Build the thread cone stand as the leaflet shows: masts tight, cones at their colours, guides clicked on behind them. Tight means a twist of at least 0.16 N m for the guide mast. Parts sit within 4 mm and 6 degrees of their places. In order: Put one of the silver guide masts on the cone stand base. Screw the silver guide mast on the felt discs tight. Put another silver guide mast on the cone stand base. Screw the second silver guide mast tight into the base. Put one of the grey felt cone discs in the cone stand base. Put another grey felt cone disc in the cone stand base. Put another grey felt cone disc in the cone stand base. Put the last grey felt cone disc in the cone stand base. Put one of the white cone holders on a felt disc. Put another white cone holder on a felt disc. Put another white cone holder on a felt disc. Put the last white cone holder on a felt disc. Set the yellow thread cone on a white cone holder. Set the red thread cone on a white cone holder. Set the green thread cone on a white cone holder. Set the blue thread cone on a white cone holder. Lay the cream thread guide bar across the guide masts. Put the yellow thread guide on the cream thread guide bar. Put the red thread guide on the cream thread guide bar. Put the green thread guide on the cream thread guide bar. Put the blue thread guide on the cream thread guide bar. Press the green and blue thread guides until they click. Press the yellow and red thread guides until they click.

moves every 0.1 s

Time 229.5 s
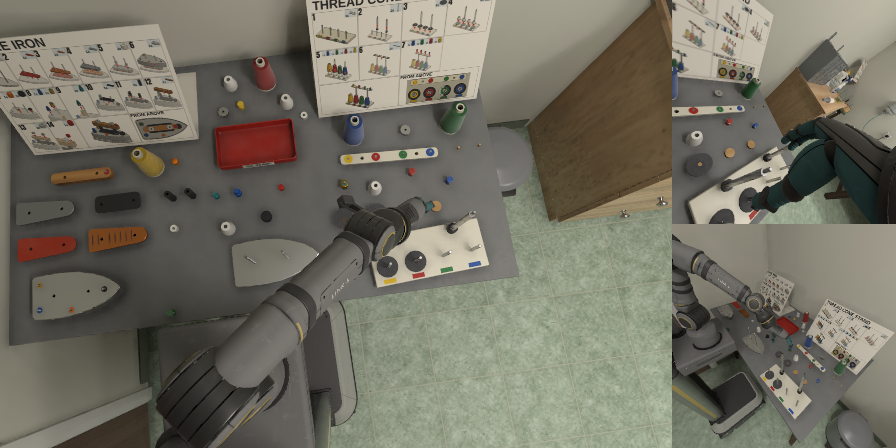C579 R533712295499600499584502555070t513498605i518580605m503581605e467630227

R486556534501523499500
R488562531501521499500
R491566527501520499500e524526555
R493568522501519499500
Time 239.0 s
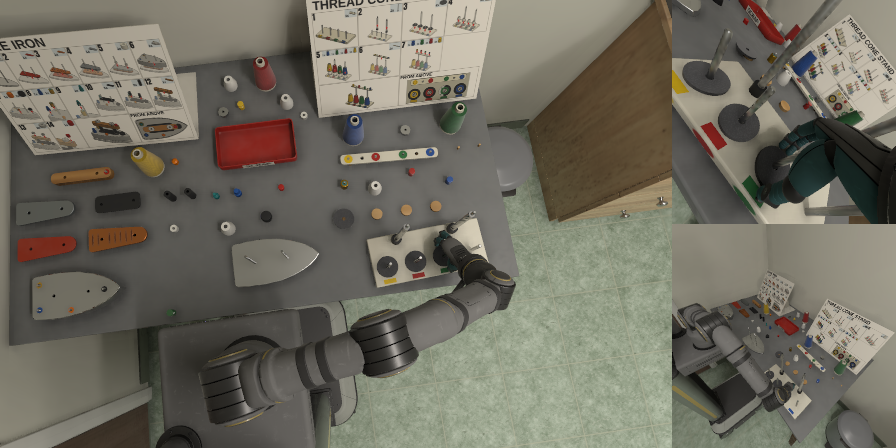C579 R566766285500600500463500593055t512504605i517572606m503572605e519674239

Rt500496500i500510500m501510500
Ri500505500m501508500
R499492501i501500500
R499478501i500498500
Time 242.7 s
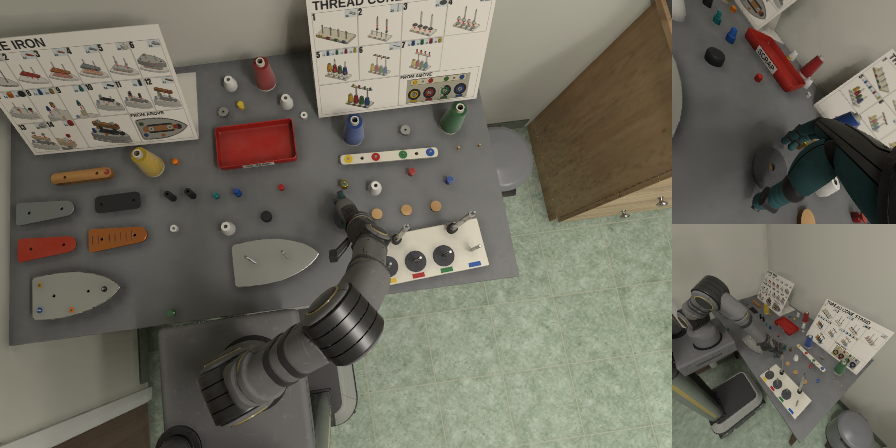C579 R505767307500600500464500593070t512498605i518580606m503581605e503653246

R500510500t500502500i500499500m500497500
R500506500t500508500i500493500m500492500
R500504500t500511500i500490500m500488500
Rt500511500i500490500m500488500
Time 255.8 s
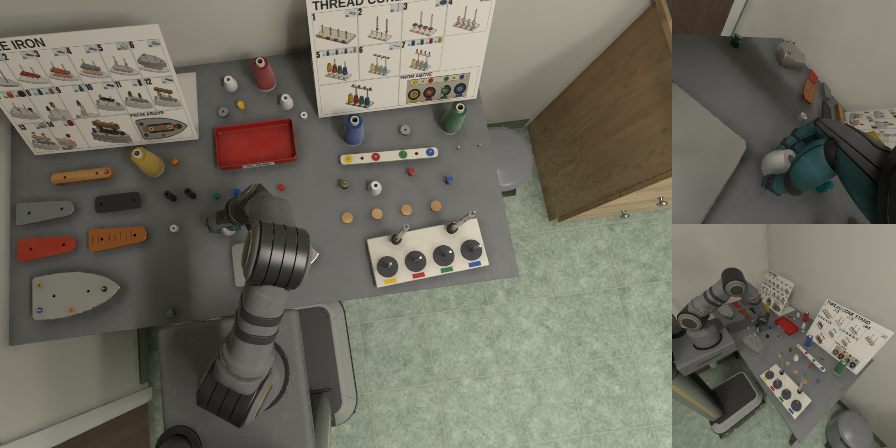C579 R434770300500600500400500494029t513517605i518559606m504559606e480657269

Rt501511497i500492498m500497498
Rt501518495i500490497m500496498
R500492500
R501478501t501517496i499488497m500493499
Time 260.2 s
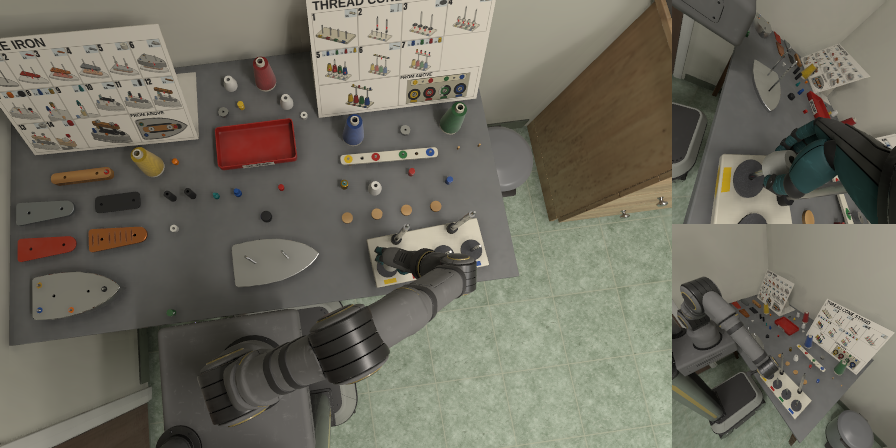C579 R532751277500600500412500547027t512518604i518558606m503558605e505652240

R500523500
R500528500
R500528501t502517496
R500524501
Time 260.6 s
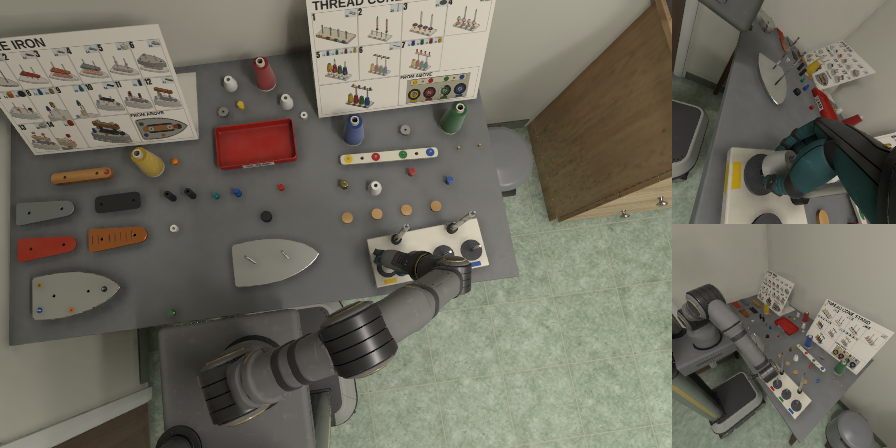C579 R532760277499600500412500547027t512518604i518558606m503558605e509656241

R500518501
R499513500t502513497i499491497m500495498
R499509500t500504499i500497499m500498499
R500506500t500499500i500501500m500501500
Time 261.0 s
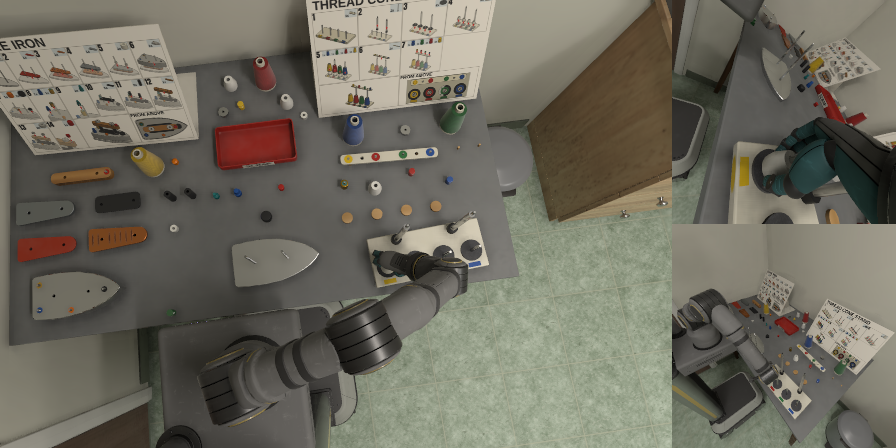C579 R532764277499600500412500547028t512517604i518558605m503558605e511659242

R500503501i500501500m500502500
Rt500499500i500502500m500502500
Rt500498500i500502500m500502500
Rt500495500i500507500m500506500
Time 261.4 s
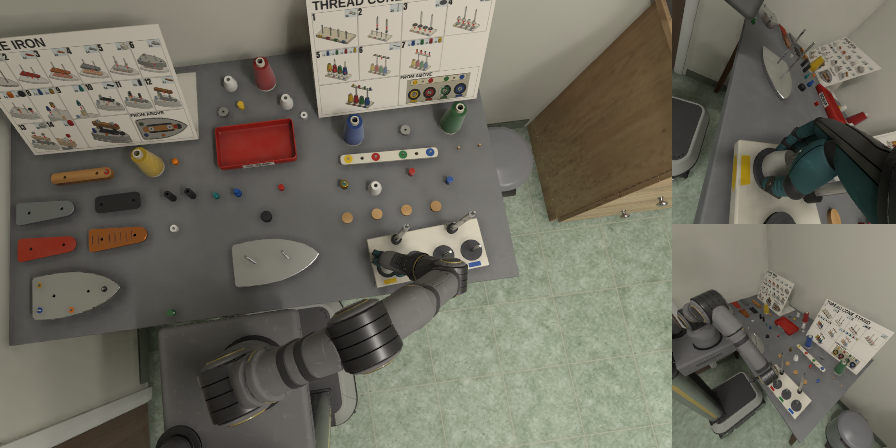C579 R532765277500600500412500547033t512515605i518561606m503561605e511660242

Rt500492500i500509500m500509500
Rt500495500i500507500m500507500
hold
Rt501500500
R500492500
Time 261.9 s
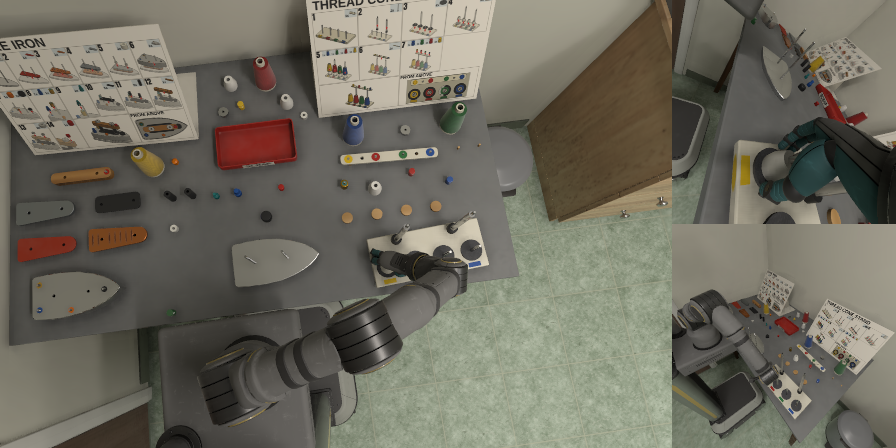C579 R532765277500600500412500547046t512510605i518569606m503569605e511660242

R500478500
R499461500t500497500i500503500m500503500
R498446501
R488441503500497500500
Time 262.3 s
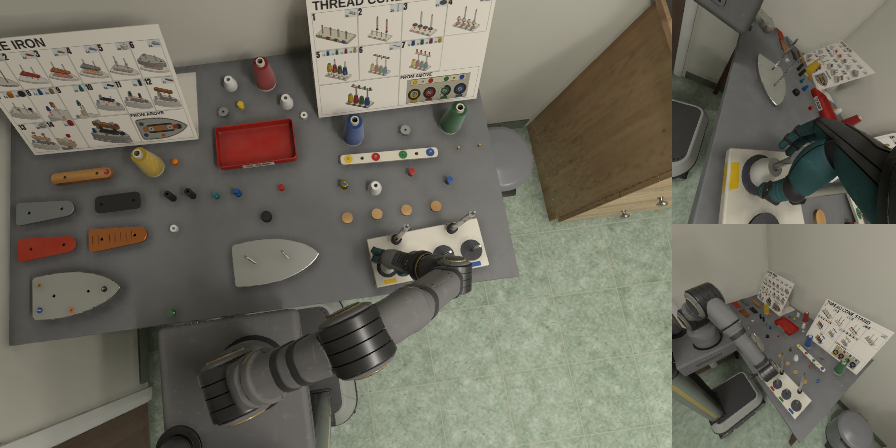C579 R532755277500600500412500547050t513508605i518571606m503571605e507654240

R472444507500493500500
R458453510500489500500
R450462513500487500500
R452469513500486501500
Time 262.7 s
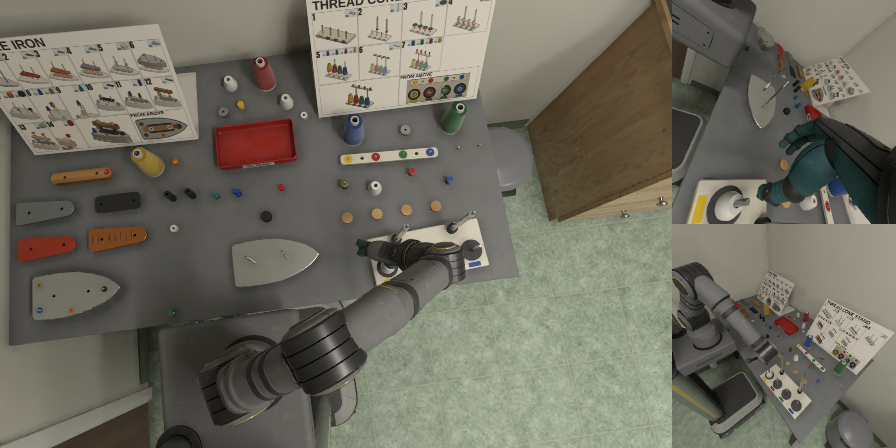C579 R521738279501600500408500539052t512507605i518571606m503571605e496643238

R458473513500486501500
R470480510499488501500
R483488507
hold
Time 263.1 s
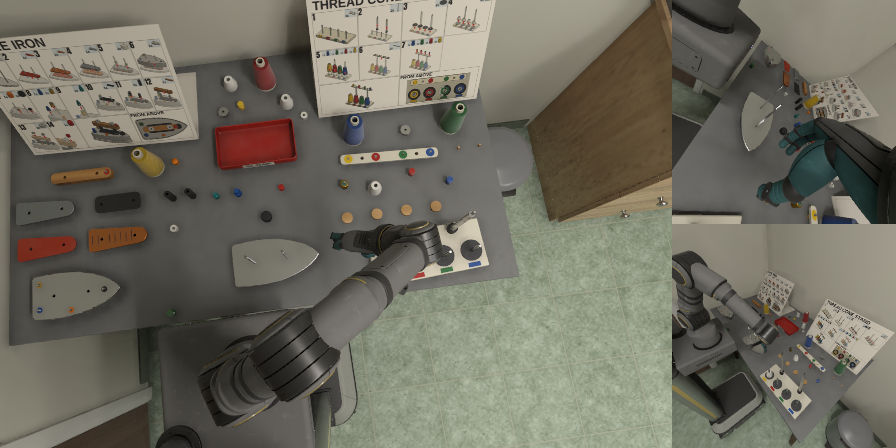C579 R510731282500600500403500526052t512507605i518571606m503571605e489638237

R498498502500499500500
hold
hold
B501499500
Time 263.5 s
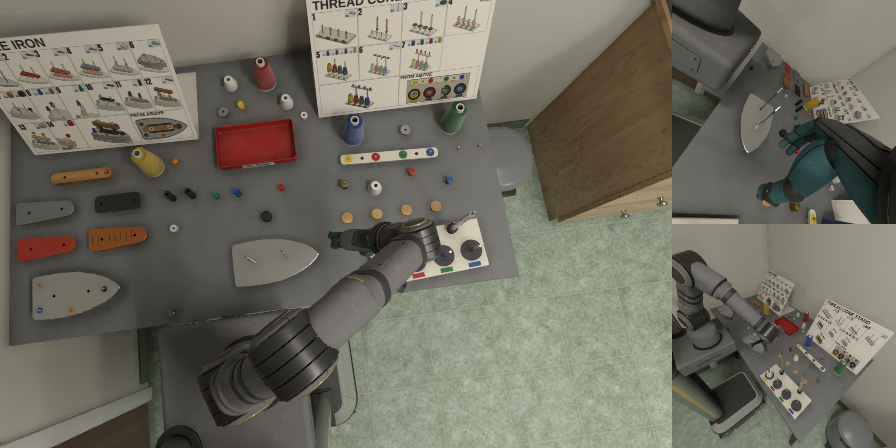C579 R509731283500600500403500525052t512507605i518571606m503571605e488638237

B508494500
B520486500
B532477500
B540471500
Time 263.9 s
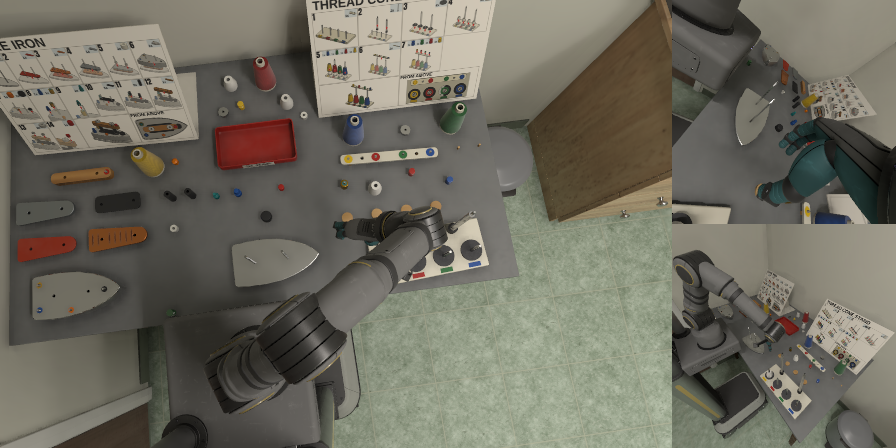C579 R513731290500600500403500525052t512507605i518571606m503571605e492638245

B541470500
B536474500
B525482500
R499499498
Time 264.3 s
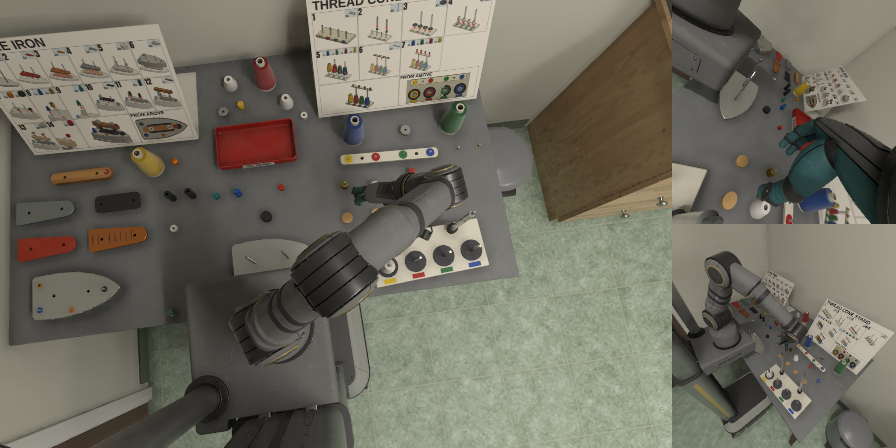C579 R522731308500600499403500525052t512507605i518571606m503571605e500638261

hold
hold
hold
hold
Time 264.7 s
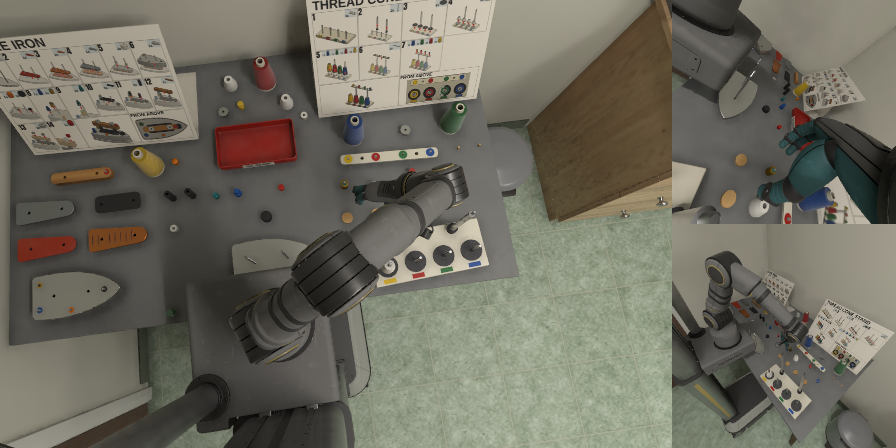C579 R522731307500600500403500525052t512507605i518571606m503571605e501638262

R504512509500498500500
R508524518500497500500
R512539531500495500500
R512547540500495500500
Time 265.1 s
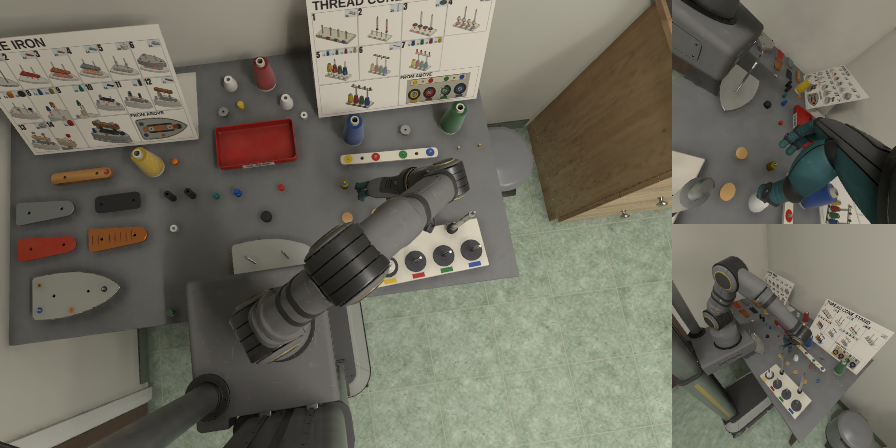C579 R524737312500600500403500522052t512507605i518571606m503571605e506643266

R507549544500495500500
R502549544500495500500
R499546533501495499500
R498541521
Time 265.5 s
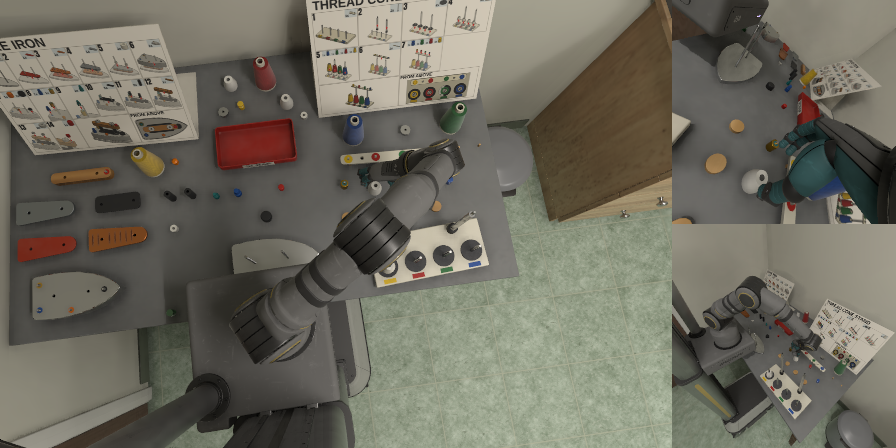C579 R525752325499600499401499516052t512507605i518571606m503571605e514656277

R498528510501498499500
R499515504
hold
R500501500
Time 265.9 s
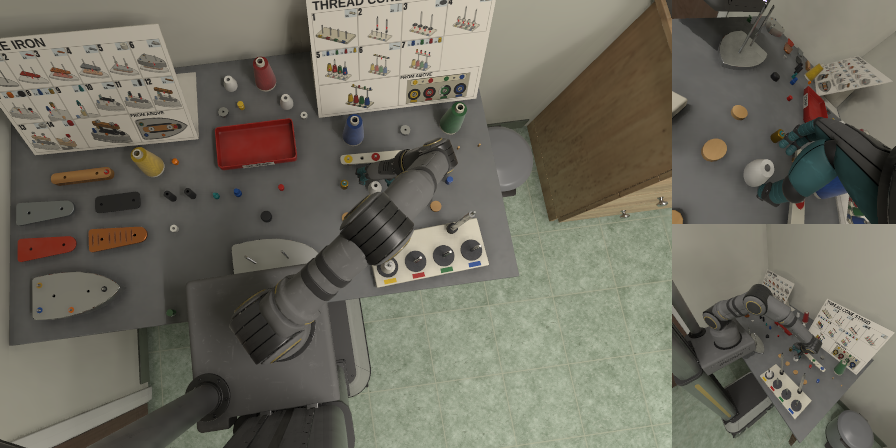C579 R525760327500600500401500515052t512507605i518571606m503571605e516661280

hold
hold
hold
R500505500
R500510500
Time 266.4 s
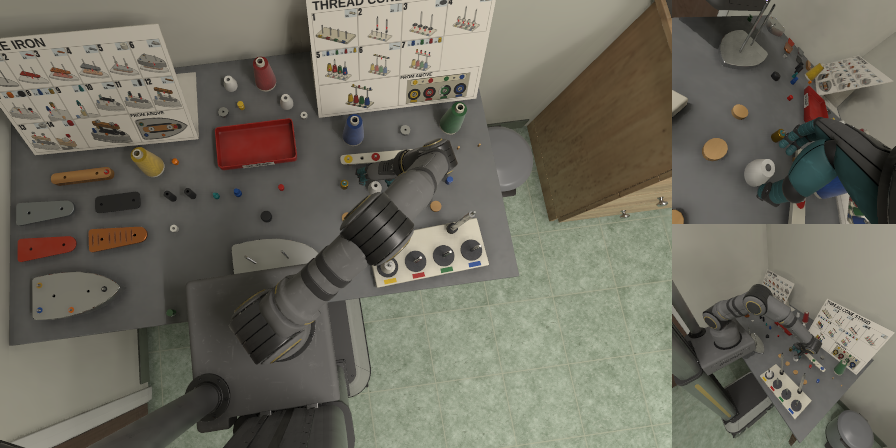C579 R525760327500600500401500515052t512507605i518571606m503571605e516661280

R500517500
R499521499
R499521499
R499519499
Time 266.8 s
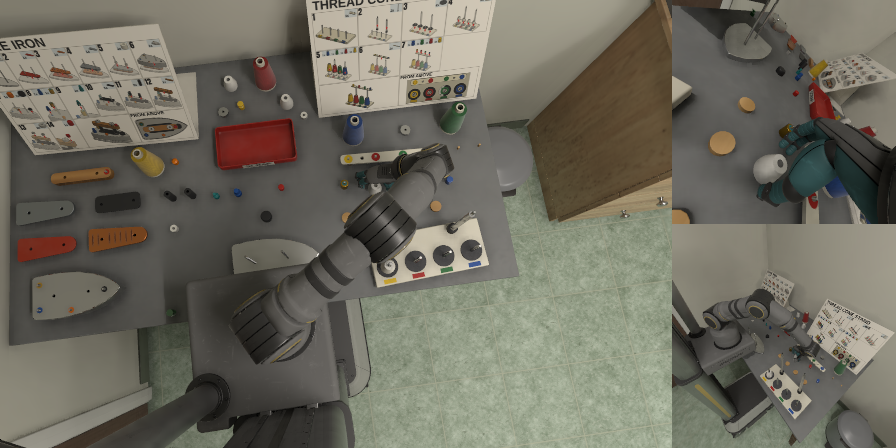C579 R525767327500600500401500515052t512507605i518571606m503571605e517665281

R500514500
R500510500t500503500i500498500m500497500
R500506501t500509500i500492500m500491500
R500504501t500512500i500489500m500488500
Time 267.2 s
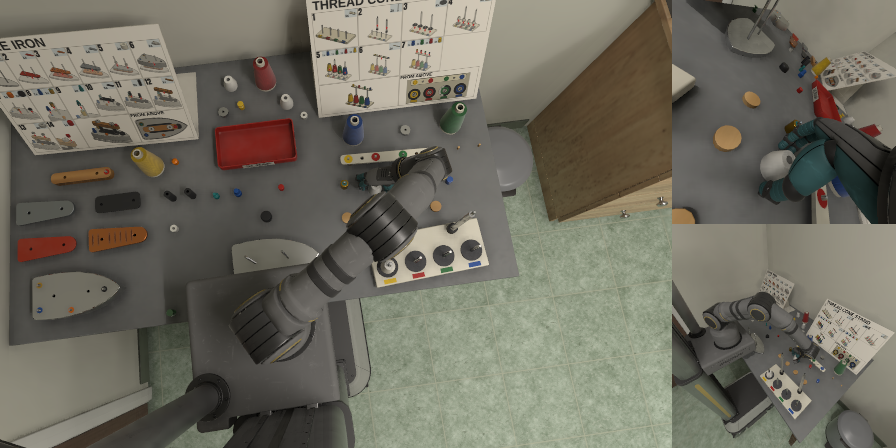C579 R525770327500600500401500515042t513512605i518567606m503566606e518668282

Rt500512500i500488500m500488500
R500501500t500510500m500494500
Rt501500500i500496500m500494500
Rt501504499i499496499m501498499
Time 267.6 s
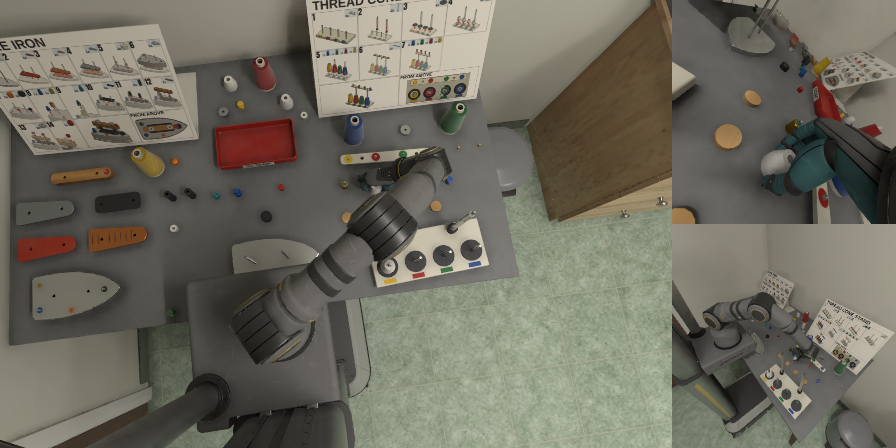C579 R525770327500600500401500515029t513517605i518560606m503558606e518668282

Rt501511497i499492498m501496498
Rt501518495i499490497m501496498
R500492500500501500500
R502478500500502500500t501517496i500488497m500494498
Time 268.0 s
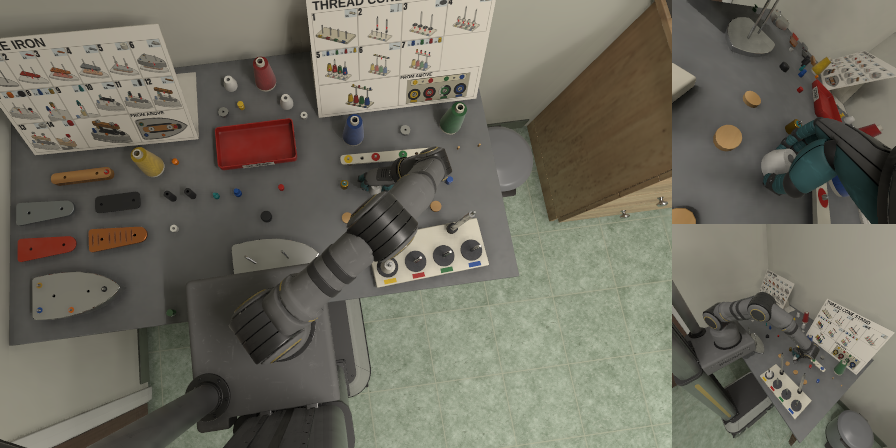C579 R525769327500600500401500515027t513519604i518559605m504558605e518668282

R509462499500507500500
R520450496500512500500
R532446490500517500500
R541447484500519500500
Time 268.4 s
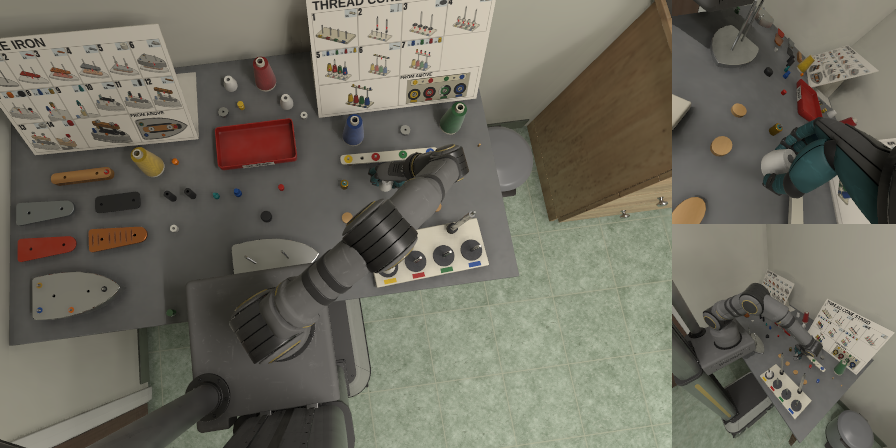C579 R532754325500600500404500528027t513519604i519559605m503558605e517660277

R545452475500521501500
R546458466500521501500
R543466456500522500500
R537475446500522500500
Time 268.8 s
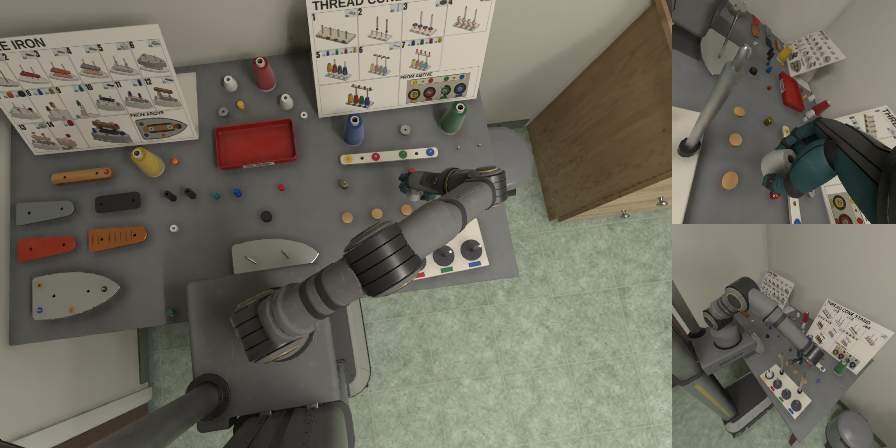C579 R546741314500600500413500550027t513519604i519559605m503558605e517653268

R526485438499523500500
R515494432499524500500
R504504433500524500500
R495511437500524500500
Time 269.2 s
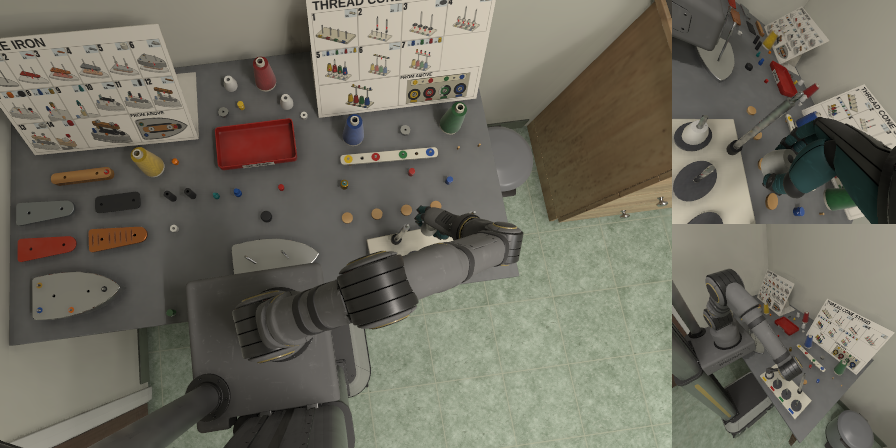C579 R551740293500600500429500571027t513519604i519559605m503558605e514646257

R490518449500522500500
R490522464499519501500
R493521479499514500500
R496514490499509500500
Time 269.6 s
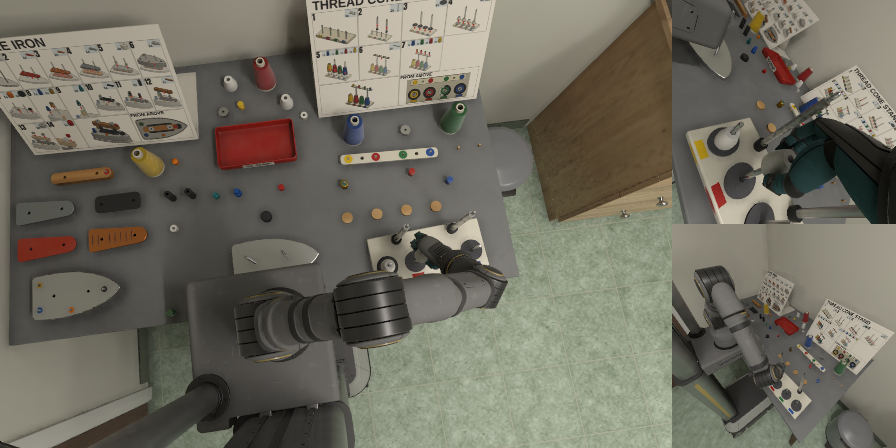C579 R549745282500600500444500583027t513519604i519559605m503558605e512643251

hold
hold
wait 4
R500499502
hold
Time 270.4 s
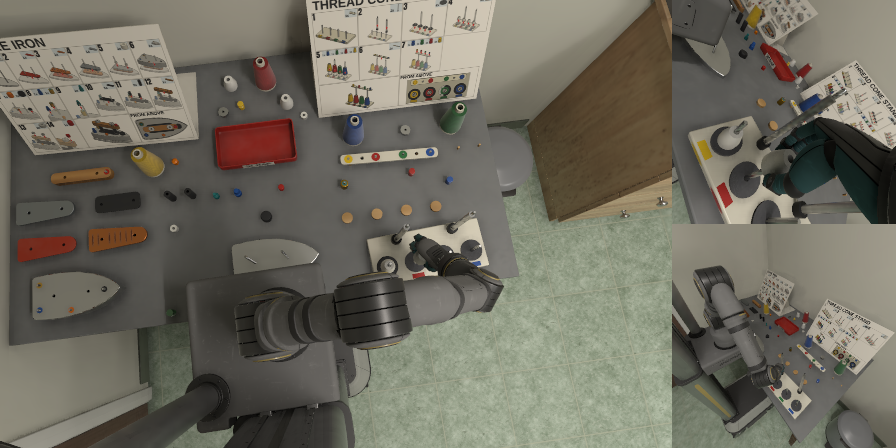C579 R549747281500600500447500585027t513519604i519559605m503558605e513643251

hold
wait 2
R500501501
R500502500
R500504500
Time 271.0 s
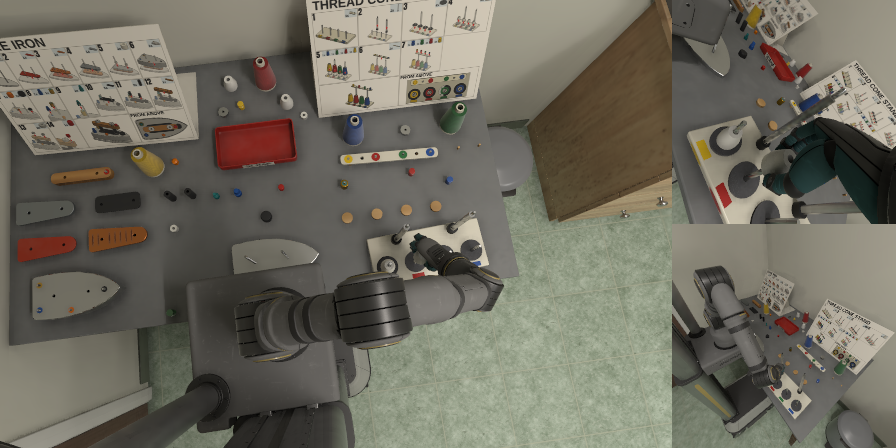C579 R549747281500600500447500585027t513519604i519559605m503558605e513643251

R500506500
R500507500
R499508501
hold
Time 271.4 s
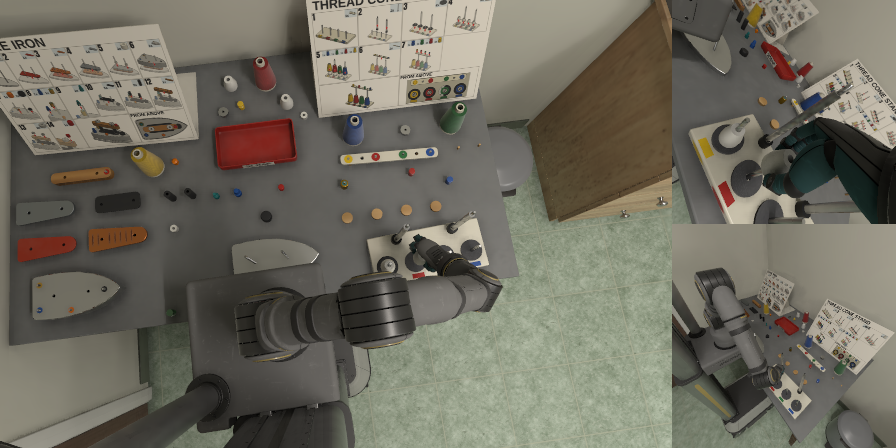C579 R549749281500600500447500585027t513519604i519559605m503558605e514644251

hold
R500501501
hold
hold
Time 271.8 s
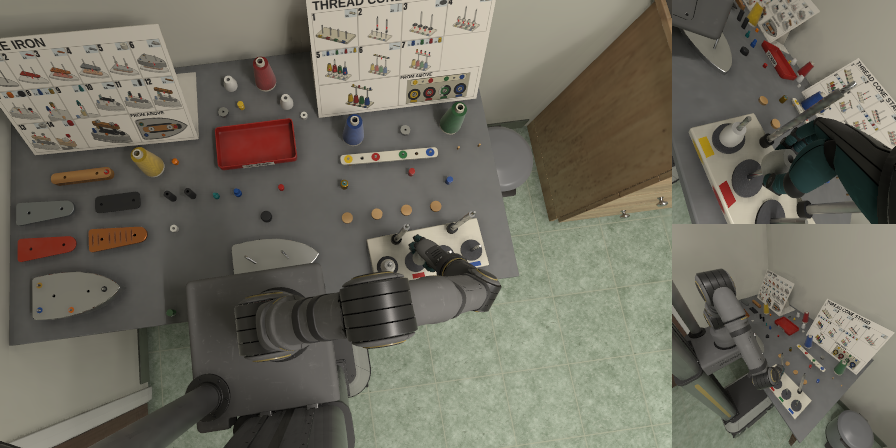C579 R549750281500600500447500585027t513519604i519559605m503558605e514645251

R500507500
R500514500
R500523500
R500528501
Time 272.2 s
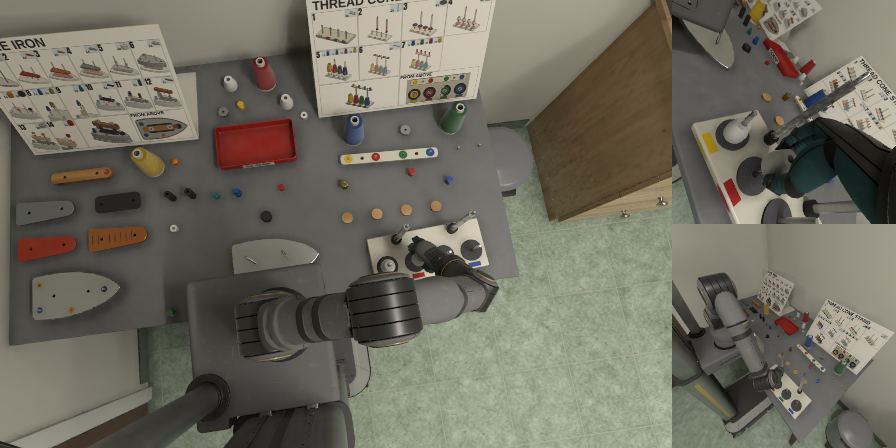C579 R549755281500600500447500585027t513519604i519559605m503558605e516647251

R499528501
R499525501
R499519501
R499513501t501513497i499491498m500496499
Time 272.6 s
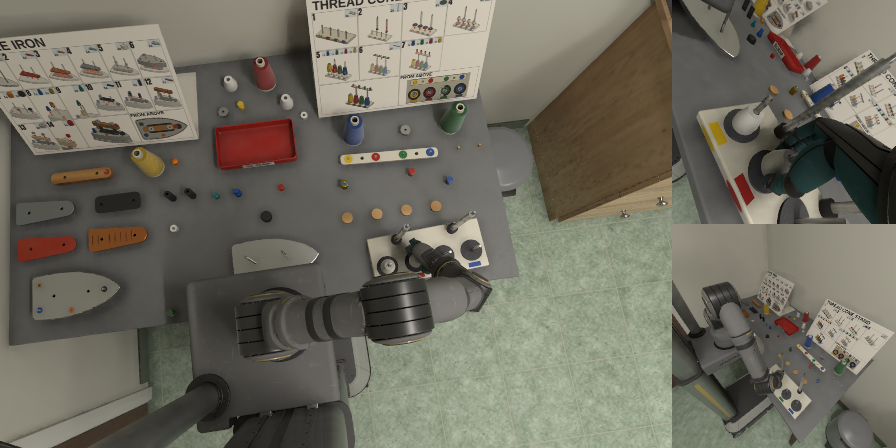C579 R549762281500600500447500585027t513519604i519559605m503558605e521651251

R500508501t500504499i500497499m500498499
R500505500t500499500i500501500m500501500
R500503500t500499500i500501500
Rt500499500i500502500m500502500
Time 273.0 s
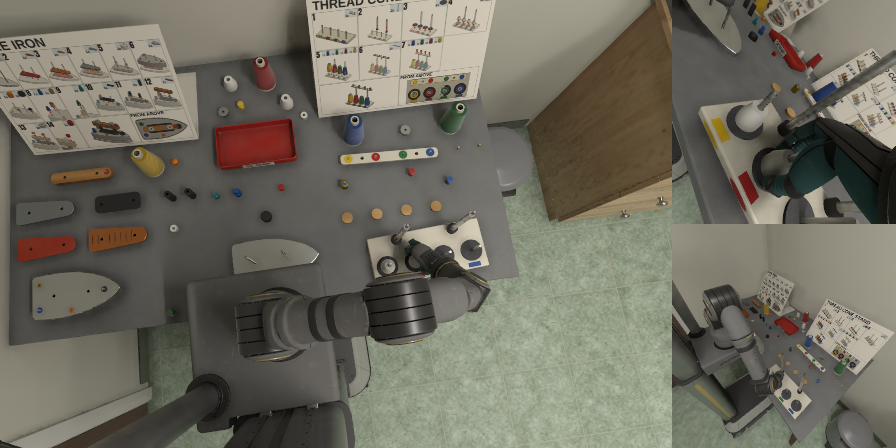C579 R549765281500600500447500585030t513517604i519560605m503559605e522653251

Rt500498500i500502500m500503500
Rt500495500i500506500m500507500
Rt500493500i499508500m500508500
Rt500495500
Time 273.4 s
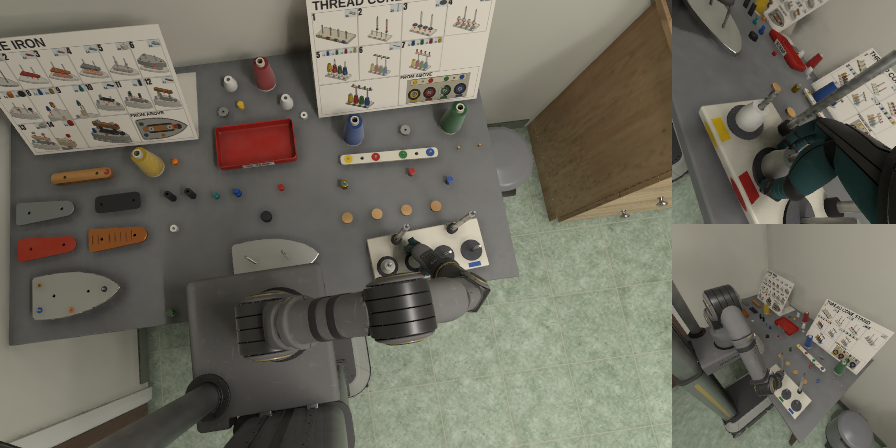C579 R549765281500600500447500585042t513512604i518567606m503566605e522653251

Ri499503500
R500499501
R500487501
R500472501t500499500i500501500m500501500
R500453501t500497500i500503500m500504500
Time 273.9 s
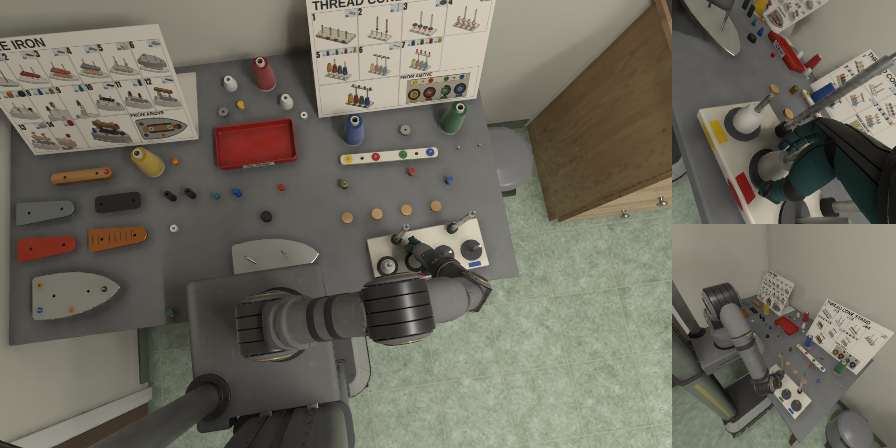C579 R549763281500600500447500585045t512510604i518569606m503568605e521651251

R500439502
R505434510
R511436521
R518448537
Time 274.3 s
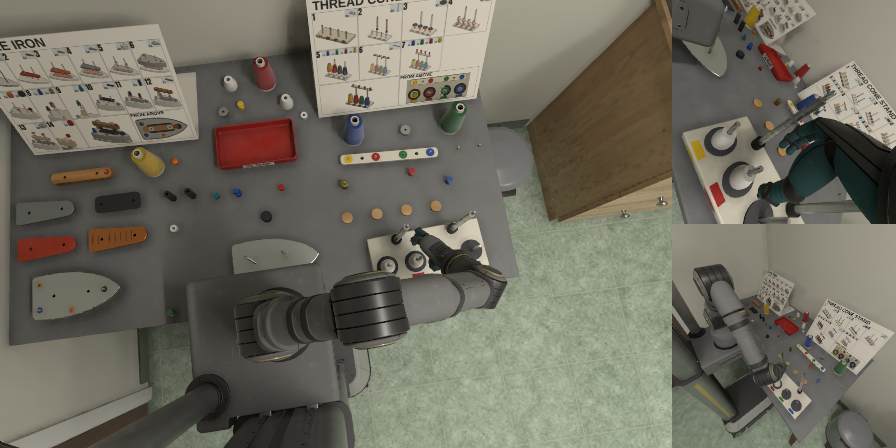C579 R550742283501600500447501585051t512508604i518571606m503572605e511642251

R523462551
R523477563
R520488570
R512496574
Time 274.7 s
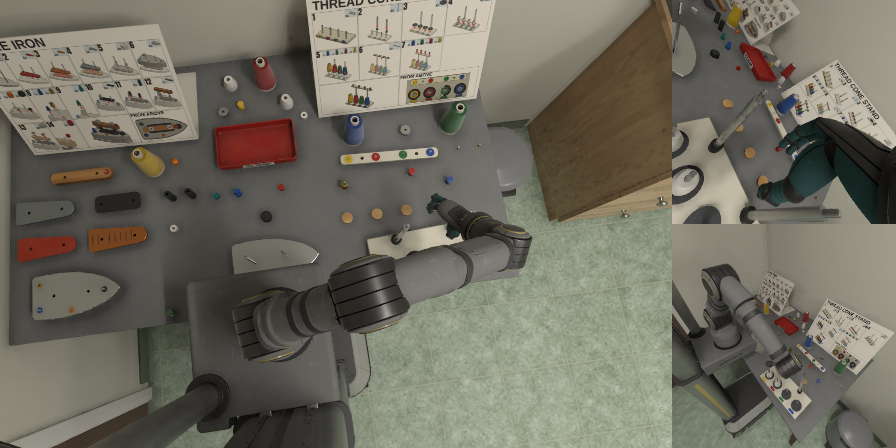C579 R557732301500600499447501585051t512507604i518571606m503572605e512644257

R504499576
R495501575501500500500
R487501575
R478500572
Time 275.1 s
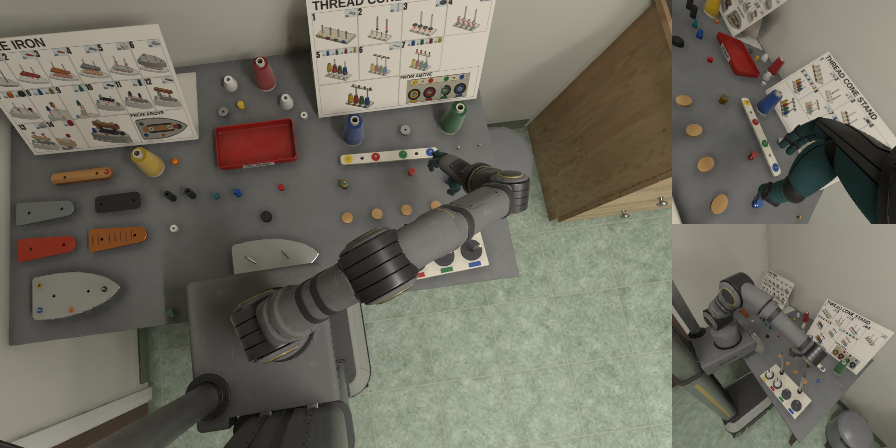C579 R557732324499600499447500585051t512507604i518571606m503572605e515650266

R470499570
R462497566501499499500
R456496562
R450495557
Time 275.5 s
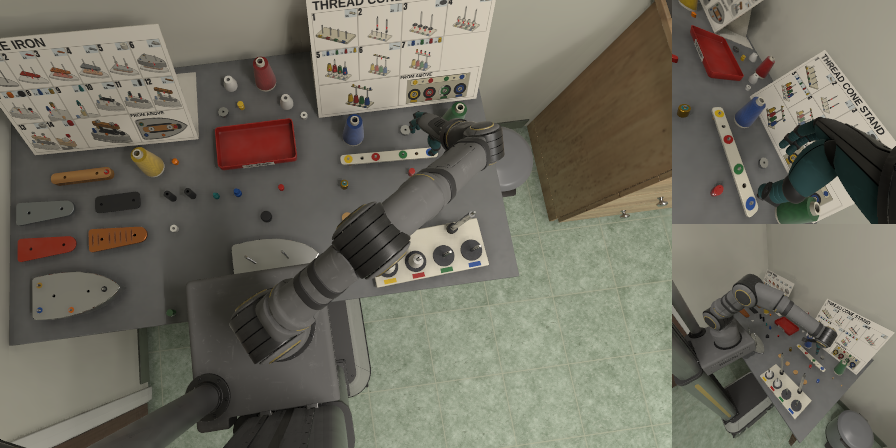C579 R546731346500600499446500584051t512507604i518571606m503572605e512653275

R447494553
R443493549
R440493545
R437494542
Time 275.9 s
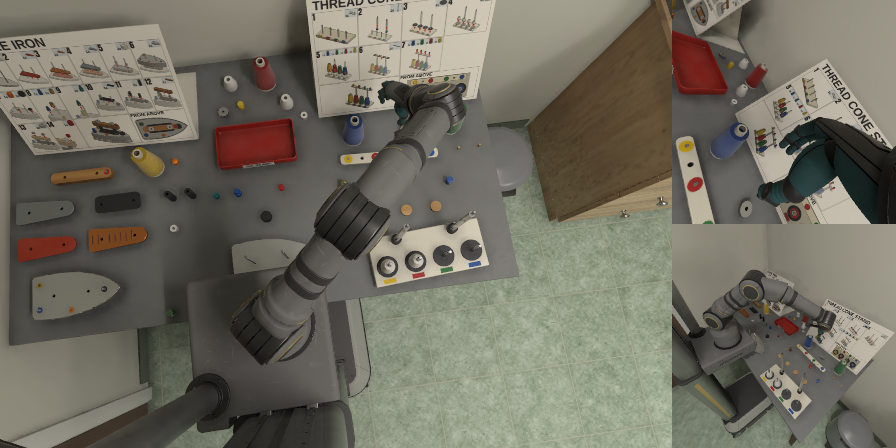C579 R528729362500600500446500584051t512507604i518571606m503572605e505652281

R435495538
R434497535500499500500
R432499533
R431502530
